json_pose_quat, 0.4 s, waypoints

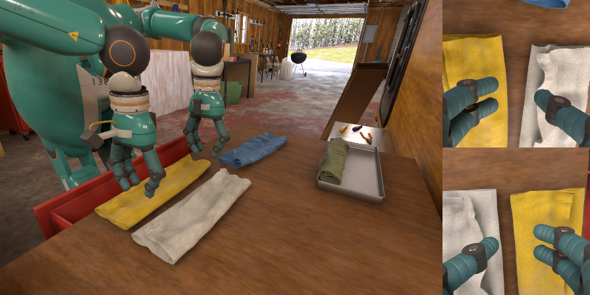R 511 -229 883, -2 0 -100, -100 1 2, 33, tips 0 -26 145, 12 25 147, -12 25 147. L 524 -29 887, 0 0 -100, 100 -1 0, 34, tips 0 26 146, 12 -25 146, -12 -25 146. Base. Camera 837 -473 1138, -47 78 -41, 85 53 3
{"right": {"position": [0.511, -0.229, 0.883], "rotation": [0.009, 0.705, -0.709, -0.006], "gripper": 0.033, "thumb": [0.000, -0.026, 0.145], "index": [0.012, 0.025, 0.147], "middle": [-0.012, 0.025, 0.147]}, "left": {"position": [0.524, -0.029, 0.887], "rotation": [0.002, 0.711, 0.703, -0.001], "gripper": 0.034, "thumb": [0.000, 0.026, 0.146], "index": [0.012, -0.025, 0.146], "middle": [-0.012, -0.025, 0.146]}, "base": [0.000, 0.000, 0.000]}

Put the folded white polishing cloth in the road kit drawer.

{"right": {"position": [0.510, -0.228, 0.885], "rotation": [0.009, 0.705, -0.709, -0.005], "gripper": 0.034}, "left": {"position": [0.523, -0.028, 0.888], "rotation": [0.003, 0.712, 0.703, -0.001], "thumb": [0.000, 0.027, 0.146], "middle": [-0.012, -0.026, 0.147]}, "base": [0.028, 0.000, 0.000]}
